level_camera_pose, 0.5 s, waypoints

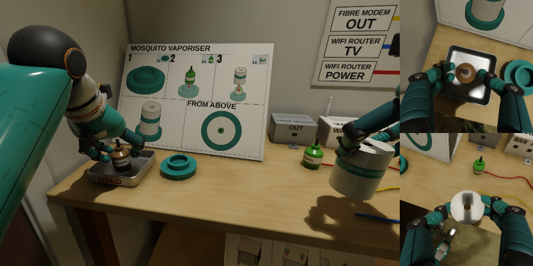R 240 133 245, -8 88 47, 98 0 18, 49, tips 0 -33 145, 12 32 146, -12 35 147. L -175 213 364, 0 85 53, 100 0 0, 42, tips 0 30 145, 12 -29 146, -12 -30 146. Head 20 24. Camera 258, 0 41 91, 100 0 0
R560533311492588547598500518049t500500500i500500500m500500500 L456553341500585553600500500042t500500500i500500500m500500500 E500500

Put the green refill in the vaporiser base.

R560533311492588547598500518034t500536486i500472491m500471492 L467539341509585552599500485053t500506500i500494500m500495500
